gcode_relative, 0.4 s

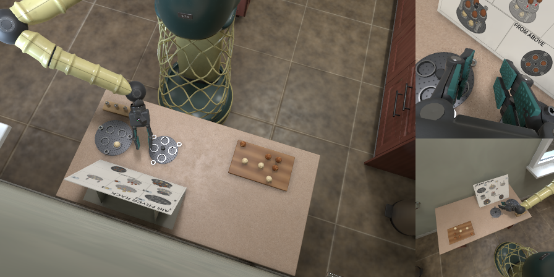R 675 -96 105, 73 24 -64, 31 -95 0, 42. Camera 1051 211 1442, -32 -3 -95, -18 98 3

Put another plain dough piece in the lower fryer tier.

G91 G1 X-5.3 Y95.3 Z0.6 A0.0 B-0.4 C5.3 S42.1
